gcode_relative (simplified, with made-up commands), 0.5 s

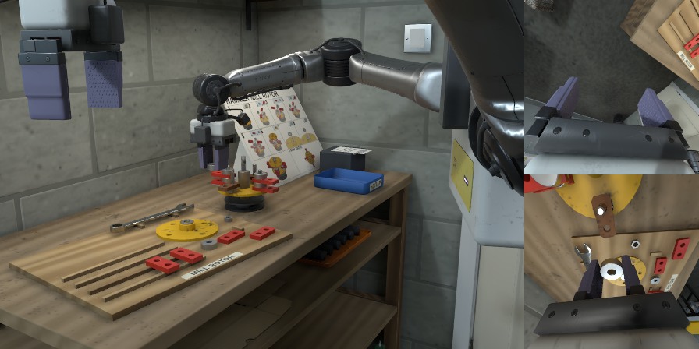R 592 -334 138, 0 0 -100, -94 35 0, 32. L 516 347 352, 0 0 -100, 0 -100 0, 94. Base. Camera 214 846 404, 21 -95 -23, -98 -21 -1

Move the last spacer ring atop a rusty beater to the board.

T1 G91 G1 X8.3 Y22.6 Z-78.2 A0.0 B0.0 C0.0 S0.0
